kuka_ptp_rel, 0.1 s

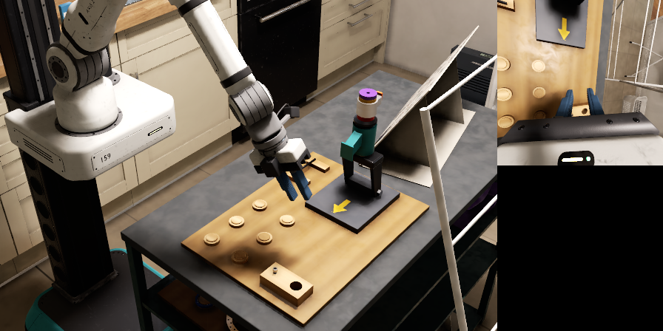R joints -6 32 111 37 15 52, 645 98 163, 40 20 -90, 89 14 43, 26. Torso joints 568. Base. Camera 1266 -724 969, -55 60 -58, 74 67 -2

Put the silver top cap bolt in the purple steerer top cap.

PTP_REL {A1 1.47, A2 2.31, A3 -2.91, A4 -4.28, A5 3.75, A6 -3.54}
